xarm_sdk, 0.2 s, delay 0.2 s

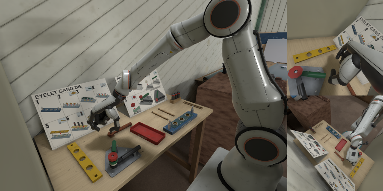R 616 206 100, -8 8 -99, 81 58 -2, 30, tips 23 30 156, 23 102 158, 9 62 105, -14 57 94, -30 56 85. Base. Camera 52 484 546, 66 -64 -39, -71 -71 -2
arm.set_servo_cartesian([616.2, 206.1, 99.8, -178.7, -6.4, 125.4])
arm.set_gripper_position(188)
arm.move_thumb(22.8, 30.3, 156.2)
arm.move_index(23.2, 102.0, 157.9)
arm.move_middle(9.2, 61.5, 104.8)
arm.move_ring(-13.8, 57.0, 93.5)
arm.move_little(-30.0, 55.6, 84.6)
base.move(0.0, 0.0, 0.0)

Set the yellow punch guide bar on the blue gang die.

arm.set_servo_cartesian([620.8, 269.5, 95.6, -180.2, -4.8, 142.3])
arm.set_gripper_position(189)
arm.move_thumb(23.1, 30.6, 156.0)
arm.move_index(23.2, 102.1, 158.0)
arm.move_middle(9.2, 61.7, 104.2)
arm.move_ring(-13.9, 57.7, 93.4)
arm.move_little(-29.7, 55.6, 84.7)
